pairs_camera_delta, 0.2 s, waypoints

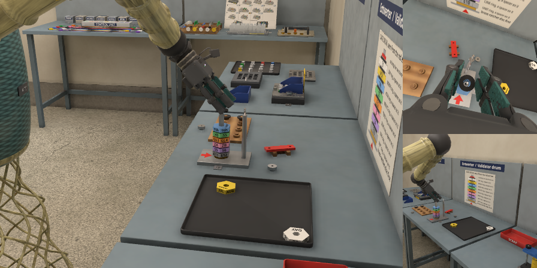R 67 -92 1371, 66 74 14, -19 35 -92, 35. Base. Camera 591, -1 -93 -36

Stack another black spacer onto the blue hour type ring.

position x=+0 y=+9 z=+4 rotation rx=-0.1 ry=-0.5 rz=-0.1 grip=-10 | base forward=+0 left=+0 turn_left=+0.0
